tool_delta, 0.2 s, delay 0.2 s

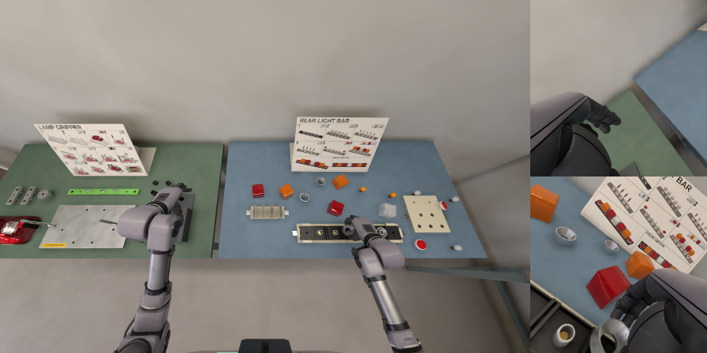R 376 816 106, 0 100 0, 0 0 100, 39, tips 15 19 124, 23 73 125, 5 74 125, -12 42 56, -28 40 51. L -309 661 181, 0 100 0, 0 0 -100, 96, tips 15 12 123, 26 -105 124, 5 -106 125, -16 -106 122, -40 -102 103. Base. Head 0 66. Camera 892, 0 91 41, 100 0 0

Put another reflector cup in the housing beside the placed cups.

R475494515500500500485t502511498i500495499m500494499r500501500l500501500 L500500500t500500500i500500500m500500500 B500500500
